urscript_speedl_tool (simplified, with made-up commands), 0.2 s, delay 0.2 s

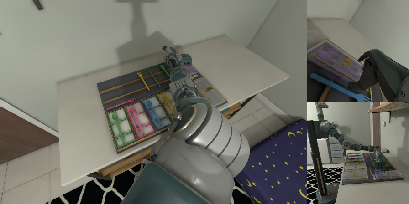R 232 604 741, 29 95 13, 85 -32 41, 48, tips 16 4 125, 15 90 126, 6 44 74, -10 40 66, -21 39 60. Base. Head -56 55. Camera 656, 0 82 57, 100 0 0

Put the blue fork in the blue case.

speedl(in_tool([0.003, -0.021, -0.008, 0.00, 0.00, 0.00]), a=5)
rq_move(127)
set_thumb([0.000, 0.000, 0.000])
set_index([0.000, 0.000, 0.000])
set_middle([0.000, 0.000, 0.000])
set_ring([0.000, 0.000, 0.000])
set_little([0.000, 0.000, 0.000])
set_base([0.000, 0.000, 0.00])
set_head([0.00, 0.00])
